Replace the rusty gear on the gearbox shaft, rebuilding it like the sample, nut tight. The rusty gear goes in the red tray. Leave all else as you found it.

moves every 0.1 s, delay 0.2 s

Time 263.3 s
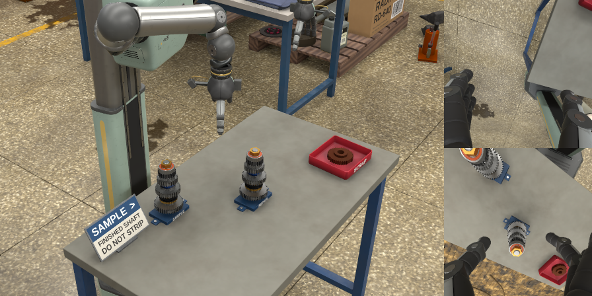C534 R501737637500600500503500600084t500448645i523603629m500550647r477600632e437647603 L576737783500600500457500410126t500576645i523426647m500426647r477426647e532656841

Rr500504497
Rr500502498
Rr500504497
Rr500501499
hold
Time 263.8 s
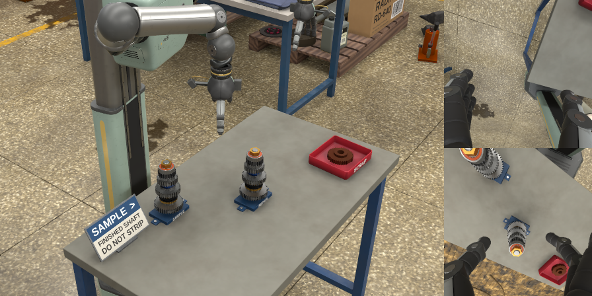C534 R501737637500600500503500600084t500448645i523603629m500550647r477602630e437647604 L576737783500600500457500410126t500576645i523426647m500426647r477426647e532656841

hold
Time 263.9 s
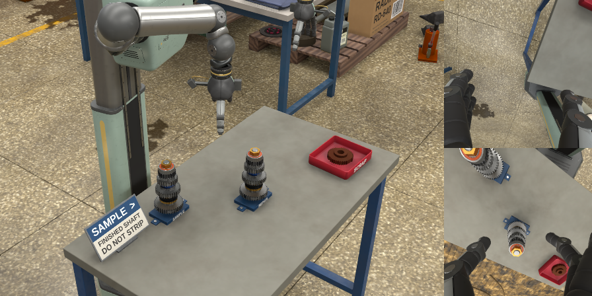C534 R501737637500600500503500600084t500448645i523603629m500550647r477603629e437647604 L576737783500600500457500410126t500576645i523426647m500426647r477426647e532656841

Rr500502498
done
